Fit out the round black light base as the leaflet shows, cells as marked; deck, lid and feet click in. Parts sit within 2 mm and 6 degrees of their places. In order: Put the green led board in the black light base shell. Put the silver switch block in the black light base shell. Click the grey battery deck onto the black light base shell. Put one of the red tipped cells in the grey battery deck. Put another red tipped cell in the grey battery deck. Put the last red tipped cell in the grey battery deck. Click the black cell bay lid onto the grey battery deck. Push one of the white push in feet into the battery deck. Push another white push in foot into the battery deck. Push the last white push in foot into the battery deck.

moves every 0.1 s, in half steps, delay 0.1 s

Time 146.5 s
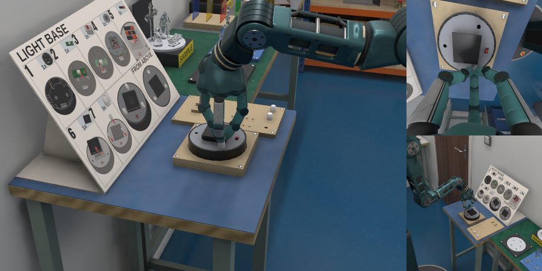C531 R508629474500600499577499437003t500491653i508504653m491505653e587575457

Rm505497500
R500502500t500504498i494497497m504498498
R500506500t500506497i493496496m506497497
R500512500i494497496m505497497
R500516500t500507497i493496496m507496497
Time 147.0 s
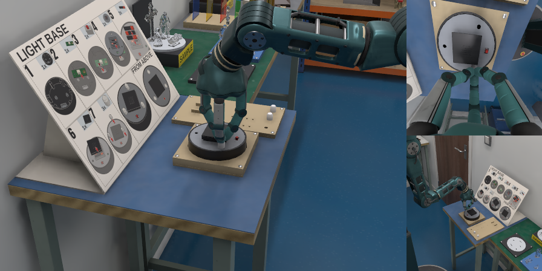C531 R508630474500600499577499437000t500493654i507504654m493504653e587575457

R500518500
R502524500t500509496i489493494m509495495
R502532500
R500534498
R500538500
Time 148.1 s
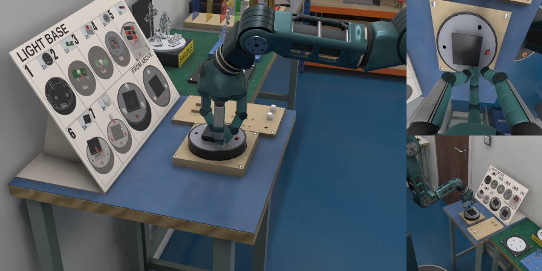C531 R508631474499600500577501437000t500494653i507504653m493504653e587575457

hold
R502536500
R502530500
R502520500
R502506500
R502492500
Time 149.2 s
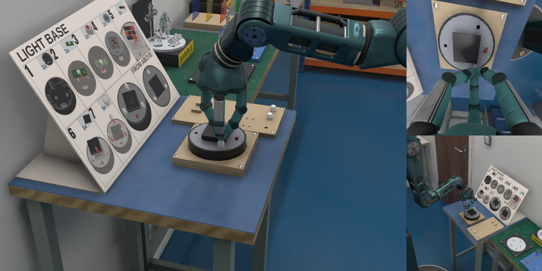C531 R508628474500600499577499437000t500493654i506504654m493504653e587575457

Rt500511495i487492492m512493493
Rt500512494i485492491m514492492
Rt500509495i489493493m510494494
Rt500504497i495497497m504498497
hold
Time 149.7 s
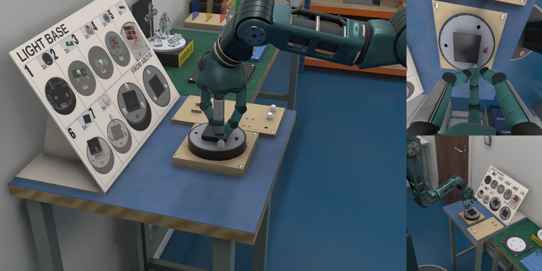C531 R508628474500600499577499437000t500493654i506504654m493504653e587575457

R500500500t500505497i494497496m505497497
R500500502
R506496509500504500500t500500498i499499497m501499498
R513492519500508500500t500491499i507504499m493504499
R526492537500516500500t500485500i513507500m488507500
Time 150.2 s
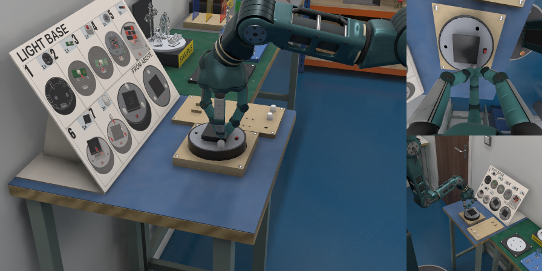C531 R509627475500600499576499435000t500492653i507504653m493504652e588575457

R537494555500524500500t500486500i512507500m488507500
R550496576502534500500t500492500
R560500590502540500500
R566506597500544500500
R569510598500544500500t500501500m500500501
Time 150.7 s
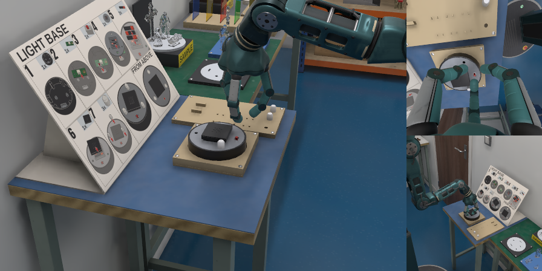C531 R521626492500600499556500417029t500477652i520511652m480511652e593575458

R563516593502540500500
R556520583501536498500
R544524565501530498500
R533526549502522500500
R521526532502514500500
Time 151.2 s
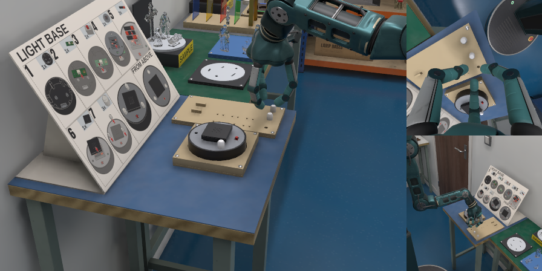C531 R535631513500600499527499404029t500478652i520511652m480511653e594575459

R510522516
R503514505
hold
hold
hold
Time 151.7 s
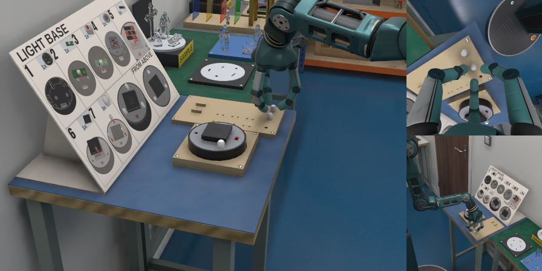C531 R537635516500600500523500403029t500478652i520511652m480511653e594575460

hold
R500504500
R500510500500502500500
R498516500
R498520499
R498522499
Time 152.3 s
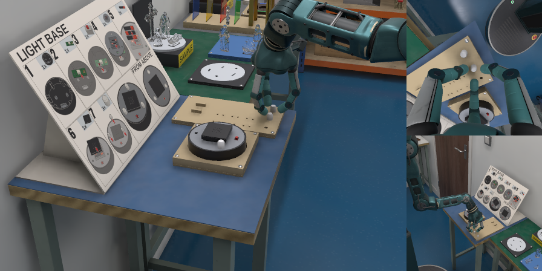C531 R537637516500600500522500403029t500478652i520511652m480511653e594575460

R500520500
R500514502
R500510502502500500500
hold
hold
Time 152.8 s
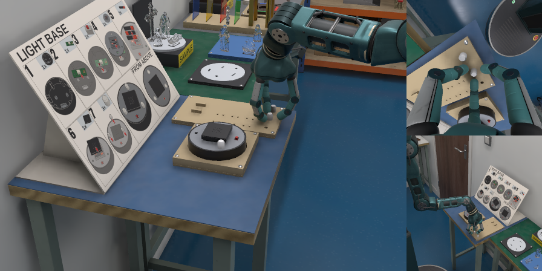C531 R537641516501600500522500403029t500478652i520511652m480511653e593575460

hold
Rt500502500i498499500m503498499
Rt500504500i496498500m505497499
Rt500504500
Rt500504500i496498500m504498500
Rt500504500i496498500m504498500
Rt500504500i496498500m504498500
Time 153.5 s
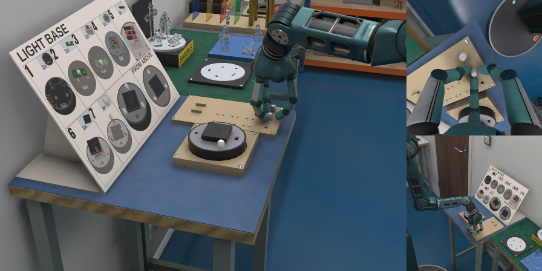C531 R537641516500600500522500403019t500482652i516509652m485509652e593575460

Rt500504500i496498500m504498500
Rt500504500i496498500m504498500
Rt500499500i498499500m500500499
Rt500503498i496498497m504498497
Ri496498497
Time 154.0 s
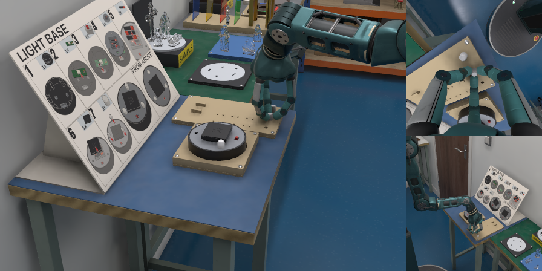C531 R537641516500600500522500403012t500486653i513507653m488507653e593575460

R500490500m505497498
R500476498500502500500
R491460490499508502500
R478452477497518503500
R456454456495534503500
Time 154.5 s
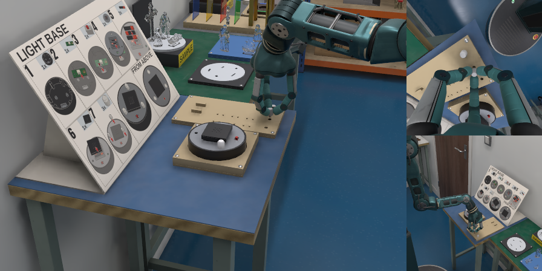C531 R536637516500600500520500402011t500486652i512507652m489507652e593575460

R437466440492550502500
R429478434490556502500
R432488437490552502500
R443496447490544501500
R456502458492536500500
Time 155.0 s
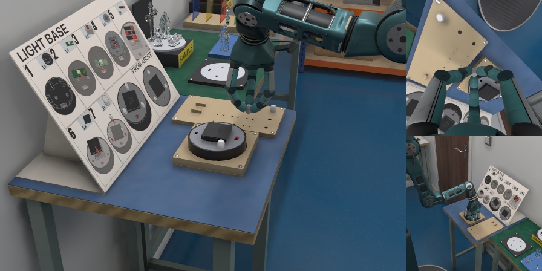C531 R522629502496600495481494402011t500486652i512507652m489507652e582574463

R470504471494526501500
R480506480496516501500
R489504490
R497502497498502500500
hold
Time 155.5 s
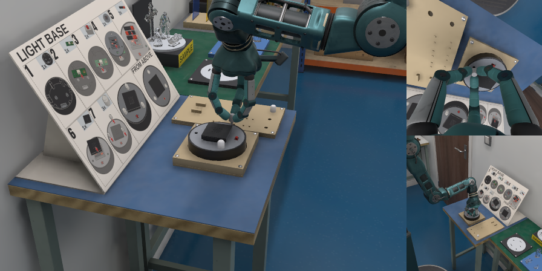C531 R514630494494599492461490408011t500486652i512507652m489507652e574571464

hold
hold
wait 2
R498504500
R498508500
R498512500
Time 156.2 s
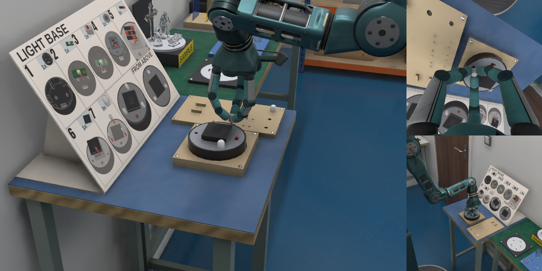C531 R514630494494599491461490408011t500486652i512507652m489507652e574572464

R500514500498500499500
R500512500
R500508500500500500500
hold
R500502500
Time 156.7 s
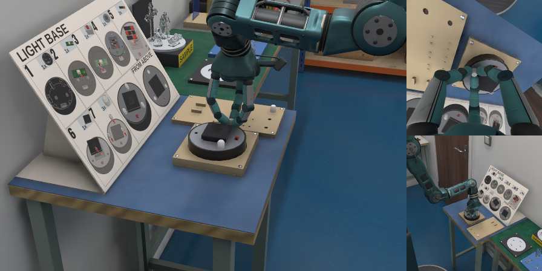C531 R514633494494599490461489409011t500486652i512507652m489507652e573571464

hold
hold
hold
Rt500502499i499499499m502498499
Rt500499500i499500500m501500500
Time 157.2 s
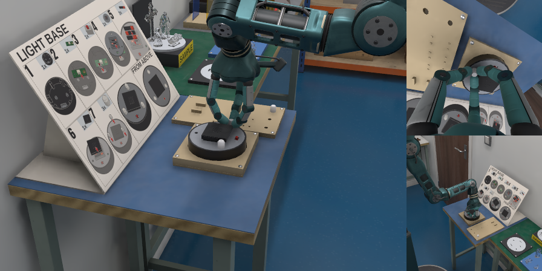C531 R514633494494599491461489408011t500486652i512507652m489507652e573571464

Ri501500500m499500500
Rt500498500i502501500m498501500
hold
hold
R500498500
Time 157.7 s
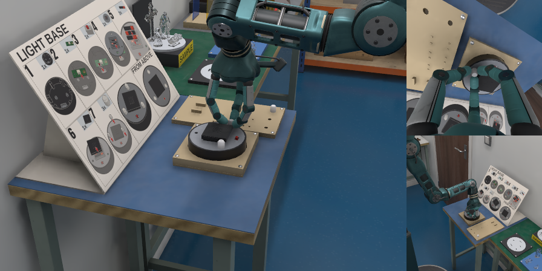C531 R514633494494599491461489408015t500484652i514508652m487508652e573571464

R500496500
R500490498503500497500
R499484496509500494500m499501500
R497482497513500493500t500499500
R497488497513500493500
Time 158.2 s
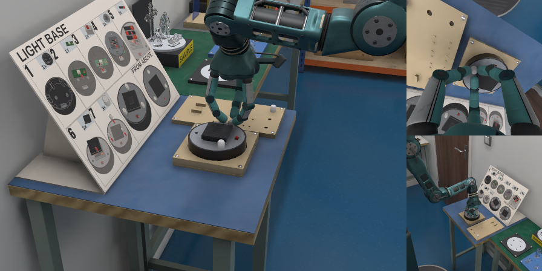C531 R514631494497600495461494408016t500484652i514508652m486508652e573571464

R497492497509500494500i500500501
hold
hold
hold
Rt500504501i495497500m504497500
hold
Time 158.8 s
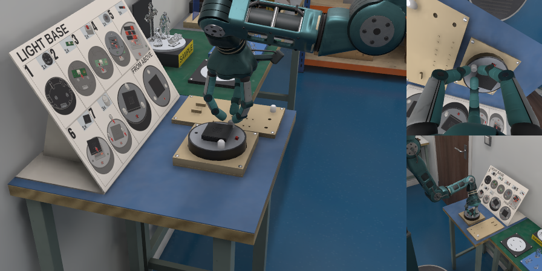C531 R514629494500600500461500408017t500483652i514508653m485508653e571571463

Rt500505500i495497500m505497500
Rt500506500i495497500m505497500
Rt500506500i495497500m505497500
Rt500505500i495497500m505497500
R500504500t500503499i496498498m503498498
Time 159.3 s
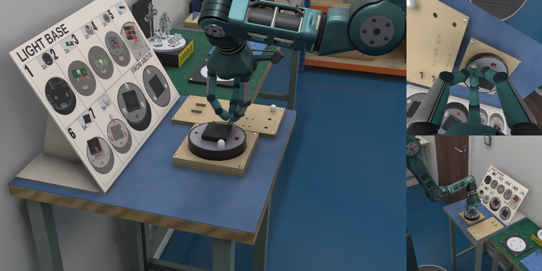C531 R513629494500600500461500408001t500491653i507504654m492505653e571571463

R502508500t500505497i493496496m506496496
R502514500t500506497i493496496
R502518500
R500520500t500505498
R500526500t500507497i491495495m509495496
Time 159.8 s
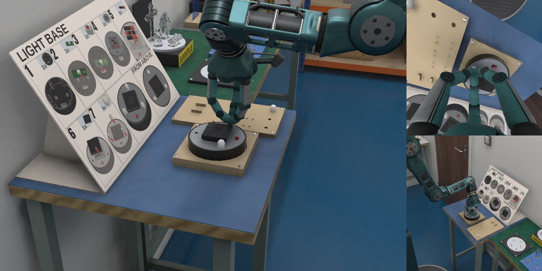C531 R514631494500600500461500408000t500492653i506504653m493504653e571571463

R500530500
R500534500500500498500
R500536500
R498536500
hold
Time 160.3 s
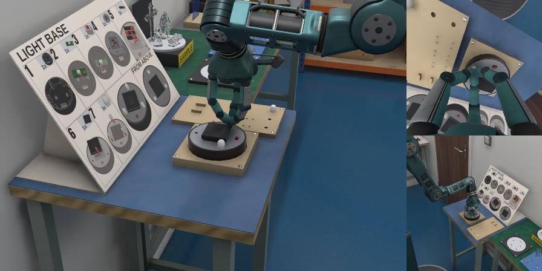C531 R514632494499600500461500408000t500493653i507504652m493504653e570570463

R500536500
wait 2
R502536501
hold
R500532500
R500524500
R500512500
R500496500
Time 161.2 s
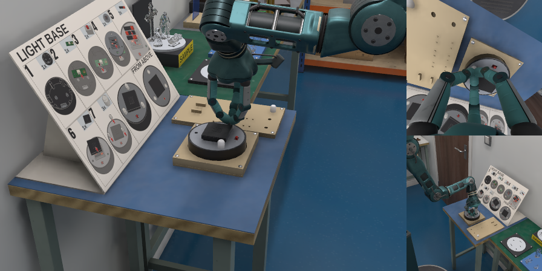C531 R514631494499600500461500408000t500493653i507504652m493504653e570570463

R502486500
R502478500i490494495m509495495
R502482500t500508496i489494494m510494494
R502490500t500509495i488493493m511494493
Rt500510495i487492492m512493492
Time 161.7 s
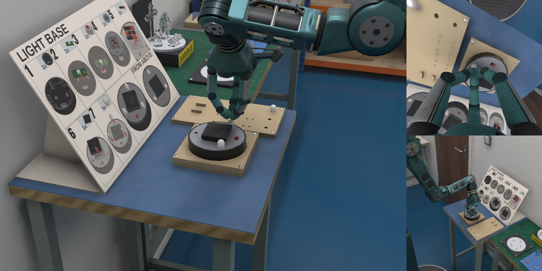C531 R514628494500600500461500408000t500493653i506504653m493504653e571571463

Rt500511494i486492491m513492491
Ri485491490m514492491
Rt500509495i488493492m511493493
Rt500504498i494497497m505497497
R503498503t500502498i496498497m503498497
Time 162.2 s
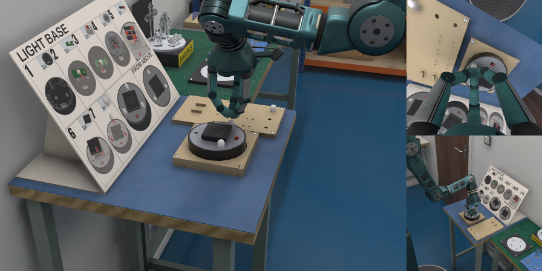C531 R514628494500600500461500408000t500493653i506503653m494504653e571571463

R509494510t500495499i503502499m496502499
R518494522500504500500t500487499i511506499m489506499
R527494534500506500500t500486500i513508500m488507500
R540498550500508500500
R551500563500508500500
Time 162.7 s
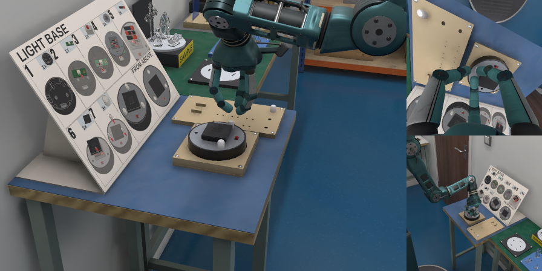C531 R517627498500600500459500409018t500482652i514508652m486508652e573571464

R560504573500510500500i502501500
R566508578502510500500
R563514575502510500500
R554518567502510500500
R545522555500508500500
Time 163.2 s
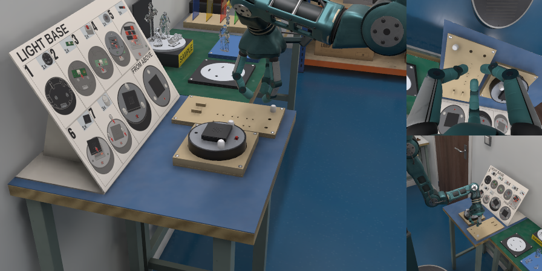C531 R532628516500600500452500413029t500477652i520511652m481511652e580573467

R534524543502506500500
R523526527
R512524515502502500500
R506516507
R500508502
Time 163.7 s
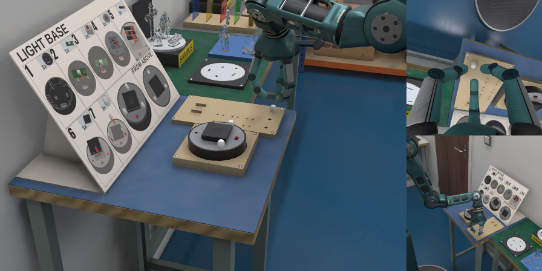C531 R540634526500600500448500415029t500477652i520511652m481511652e582573470

hold
hold
hold
hold
R500504498
R498508499
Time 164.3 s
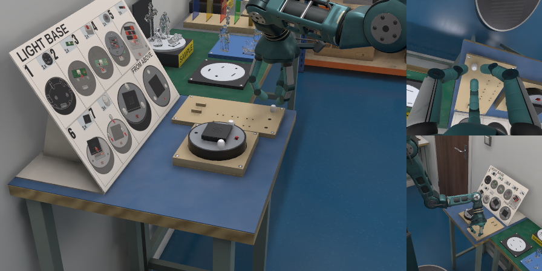C531 R540635526500600500447500415029t500477652i520511652m481511652e582573470

R498514499
R498518500
R500522500
R500520500
R500514500
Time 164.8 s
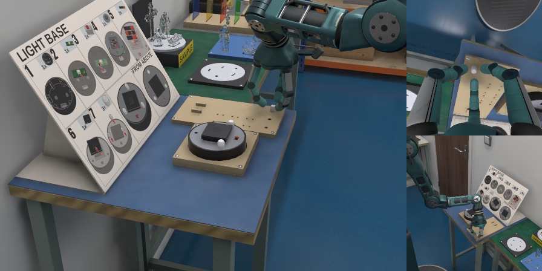C531 R539639526500600500447500415029t500477652i520511652m481511652e581573470

R500510500
hold
hold
hold
Rt500505500i496498500m504498500
hold
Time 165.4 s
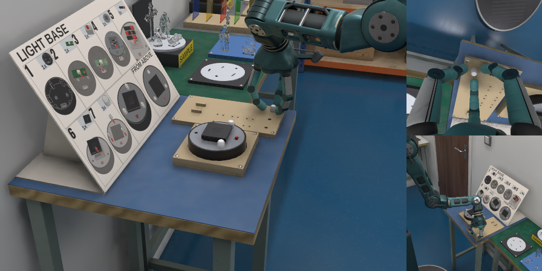C531 R539641526500600500447500415029t500477652i520511652m481511652e581572470

Rt500505500i496497500m504498500
Rt500505500i495497500m504498500
Rt500505500m504498500
Rt500505500i495497500m504498500
Rt500505500i495497500m504497500
